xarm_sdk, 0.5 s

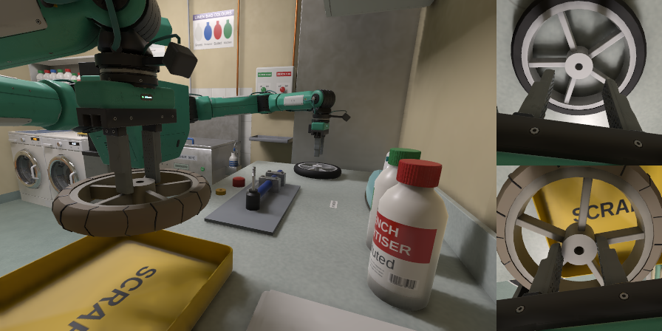R 475 -503 154, 0 1 -100, -7 -100 -1, 37. L 688 239 90, 1 0 -100, -17 -99 0, 54. Base. Camera 710 -753 248, -30 93 -22, 95 31 2
right.set_servo_cartesian([474.9, -503.3, 154.3, -179.2, 0.1, -4.2])
right.set_gripper_position(290)
left.set_servo_cartesian([687.8, 239.1, 89.9, 179.8, -0.6, -9.9])
left.set_gripper_position(416)
base.move(0.0, 0.0, 0.0)

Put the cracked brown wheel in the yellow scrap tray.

right.set_servo_cartesian([461.5, -552.8, 124.4, -179.6, -0.1, -4.2])
right.set_gripper_position(0)
left.set_servo_cartesian([687.8, 239.2, 89.8, 179.8, -0.6, -9.9])
left.set_gripper_position(420)
